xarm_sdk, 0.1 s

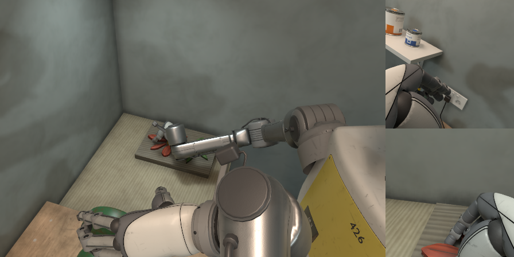R 433 -743 44, 53 -23 -82, -45 -89 -5, 14, tips 15 29 134, 17 69 135, 7 49 67, -12 46 60. L 511 -24 629, 34 -72 -60, -91 -42 0, 104, tips 9 10 133, 25 -112 135, 6 -113 135, -11 -113 131. Camera 475 233 1039, -15 -71 -69, -99 13 9
right.set_servo_cartesian([433.2, -743.4, 44.0, -176.7, -35.0, -28.7])
right.set_gripper_position(117)
right.move_thumb(15.0, 28.6, 133.9)
right.move_index(17.3, 69.5, 134.9)
right.move_middle(7.3, 48.8, 67.3)
right.move_ring(-11.6, 46.3, 59.9)
left.set_servo_cartesian([511.5, -24.2, 629.2, 179.6, -53.0, -64.6])
left.set_gripper_position(850)
left.move_thumb(8.8, 9.9, 133.1)
left.move_index(24.9, -112.5, 134.8)
left.move_middle(6.5, -112.5, 135.3)
left.move_ring(-11.4, -113.2, 131.3)

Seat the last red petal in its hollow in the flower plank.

right.set_servo_cartesian([433.5, -743.4, 43.5, -177.2, -34.7, -28.5])
right.set_gripper_position(2)
right.move_thumb(15.5, 29.6, 133.9)
right.move_index(17.7, 68.0, 134.9)
right.move_middle(7.3, 48.0, 67.8)
right.move_ring(-11.6, 46.3, 59.8)
left.set_servo_cartesian([511.5, -24.3, 629.2, 179.6, -53.0, -64.6])
